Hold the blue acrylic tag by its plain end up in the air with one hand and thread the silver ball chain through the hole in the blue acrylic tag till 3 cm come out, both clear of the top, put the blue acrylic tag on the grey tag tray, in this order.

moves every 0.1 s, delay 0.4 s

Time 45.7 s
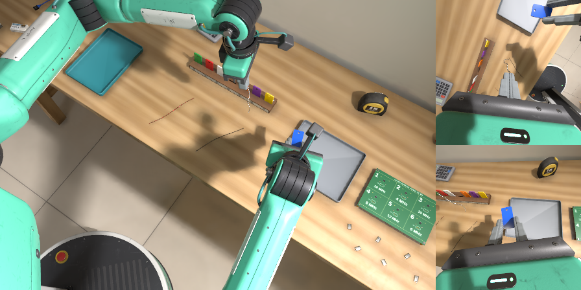C567 R546708342523571567595500468024e492699227 L513693372510599493469497405000e426663407

L477529504500482503500
L478532498500483503500
L478533492501483503500
L476534485501482503500
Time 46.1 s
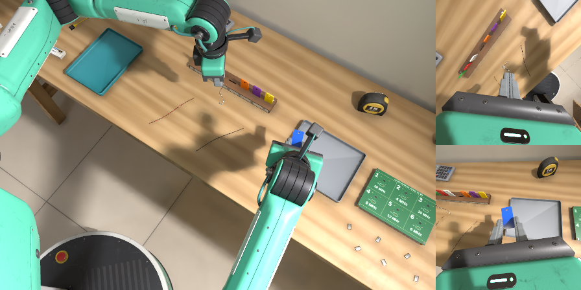C567 R546708342523571567595500468024e492699227 L499703380508600496496497400000e409663412

L476534480500482502500
L475534477500482502500
L475533476500483502500
L476529476500485502500
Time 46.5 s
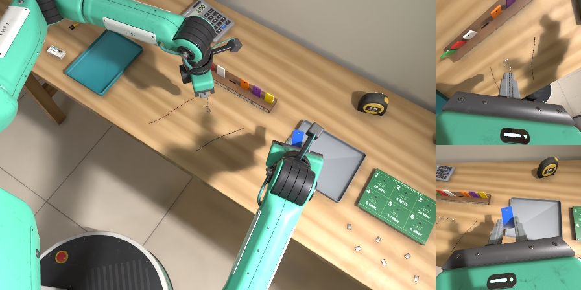C567 R546709342523571567595500468024e492699227 L489717378505600499522498402000e401664414

L477524477500487502500
L479517479500490502500
L482513483500493501500
L486508488500496501500
